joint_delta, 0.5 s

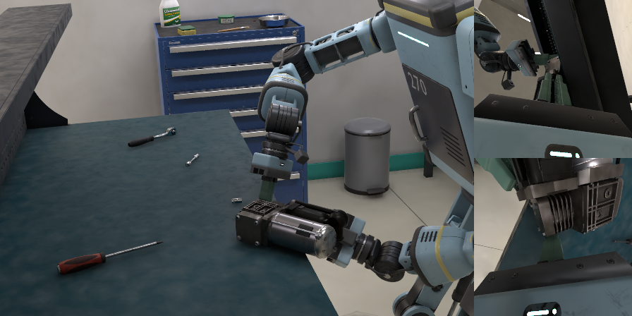R joints 85 32 -93 106 -129 61 -54, 472 -53 38, 30 29 -91, 62 66 42, 0. L joints 8 5 -40 79 18 47 27, 380 -3 7, 84 -40 37, 54 49 -69, 9. Torso joints 468. Base. Camera 712 1391 697, -12 -93 -34, -99 14 -5

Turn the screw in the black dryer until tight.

R500499500500499500501500 L480467556491406499277510 B500500500
